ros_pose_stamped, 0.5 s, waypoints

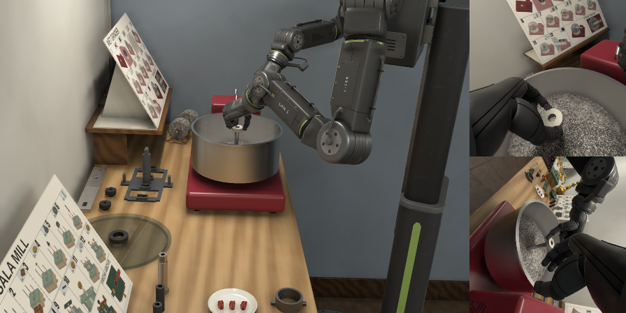R 396 -59 243, 37 7 -93, -12 99 3, 24, tips 12 21 104, 18 58 105, 3 58 105, -10 58 102, -23 60 91. L 412 73 203, 6 -42 -91, -99 -15 0, 17, tips 13 -18 104, 13 -58 106, 6 -37 55, -8 -36 49, -18 -34 44. Base. Camera -145 1520 795, 33 -85 -40, -92 -38 5
right_pose: {position: {x: 0.3960, y: -0.0592, z: 0.2425}, orientation: {x: -0.054, y: 0.980, z: 0.027, w: 0.191}}
right_gripper: {position: 0.0239}
right_thumb: {thumb_x: 0.0121, thumb_y: 0.0212, thumb_z: 0.1044}
right_index: {index_x: 0.0175, index_y: 0.0578, index_z: 0.1051}
right_middle: {middle_x: 0.0034, middle_y: 0.0575, middle_z: 0.1053}
right_ring: {ring_x: -0.0104, ring_y: 0.0581, ring_z: 0.1018}
right_little: {little_x: -0.0227, little_y: 0.0596, little_z: 0.0913}
left_pose: {position: {x: 0.4116, y: 0.0734, z: 0.2034}, orientation: {x: 0.742, y: -0.635, z: 0.162, w: 0.142}}
left_gripper: {position: 0.0165}
left_thumb: {thumb_x: 0.0129, thumb_y: -0.0182, thumb_z: 0.1044}
left_index: {index_x: 0.0126, index_y: -0.0580, index_z: 0.1056}
left_middle: {middle_x: 0.0055, middle_y: -0.0368, middle_z: 0.0553}
left_ring: {ring_x: -0.0083, ring_y: -0.0356, ring_z: 0.0488}
left_little: {little_x: -0.0178, little_y: -0.0339, little_z: 0.0443}
base: {forward: 0.0000, left: 0.0000, turn_left: 0.000}

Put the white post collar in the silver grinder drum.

right_pose: {position: {x: 0.3962, y: -0.0590, z: 0.2424}, orientation: {x: -0.054, y: 0.980, z: 0.027, w: 0.191}}
right_gripper: {position: 0.0238}
right_thumb: {thumb_x: 0.0122, thumb_y: 0.0212, thumb_z: 0.1044}
right_index: {index_x: 0.0176, index_y: 0.0584, index_z: 0.1051}
right_ring: {ring_x: -0.0104, ring_y: 0.0582, ring_z: 0.1017}
right_little: {little_x: -0.0228, little_y: 0.0594, little_z: 0.0913}
left_pose: {position: {x: 0.4120, y: 0.0734, z: 0.1883}, orientation: {x: 0.742, y: -0.635, z: 0.162, w: 0.142}}
left_gripper: {position: 0.0015}
left_thumb: {thumb_x: 0.0133, thumb_y: -0.0245, thumb_z: 0.1033}
left_index: {index_x: 0.0135, index_y: -0.0506, index_z: 0.1042}
left_middle: {middle_x: 0.0055, middle_y: -0.0368, middle_z: 0.0555}
left_ring: {ring_x: -0.0083, ring_y: -0.0356, ring_z: 0.0481}
left_little: {little_x: -0.0183, little_y: -0.0347, little_z: 0.0438}
base: {forward: -0.0001, left: 0.0000, turn_left: 0.000}
